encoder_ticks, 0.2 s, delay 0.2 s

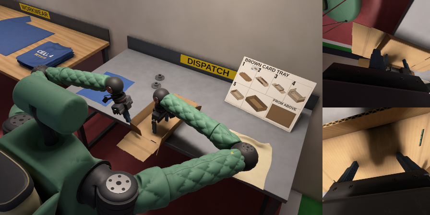R joints 79 33 -85 114 81 -93 -9, 664 -21 15, 0 0 -100, -100 2 0, 110. L joints 77 50 -73 138 88 -83 2, 517 86 115, 3 -31 -95, 100 10 0, 0. Torso joints 549. Base. Camera -216 -585 1054, 64 41 -65, 55 -83 2
2946,2425,1079,3343,2965,995,1946,110,2921,2621,1218,3620,3052,1105,2069,0,549,0,0,2048

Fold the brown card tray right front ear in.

2930,2414,1087,3342,2952,988,2141,110,2949,2657,1223,3649,3056,1045,2233,0,549,0,0,2048
